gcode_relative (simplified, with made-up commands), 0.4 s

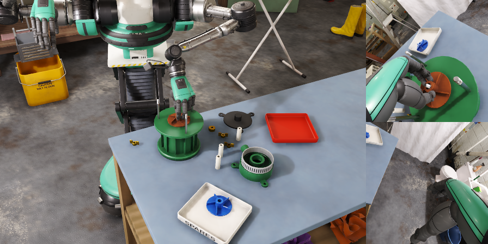R 362 -282 1239, 0 0 -100, 100 0 0, 96, tips 15 -12 123, 21 106 124, 4 106 125, -13 107 122, -28 104 102. L 499 129 979, 0 0 -100, -98 -21 0, 17, tips 15 -31 124, 24 -63 125, 6 -63 125, -10 -40 65, -21 -40 58. Base. Camera 1574 -8 1782, -78 11 -61, 13 99 1

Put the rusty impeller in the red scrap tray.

T2 G91 G1 X0.2 Y-0.6 Z19.8 A0.0 B0.0 C0.0 S1.3
T2 M100 (thumb) 1.1 -8.7 -5.0
T2 M100 (index) -0.9 7.4 -4.0
T2 M100 (middle) -0.4 6.5 -3.6
T2 M100 (ring) 0.1 0.1 -2.4
T2 M100 (little) 0.0 -0.1 -2.1
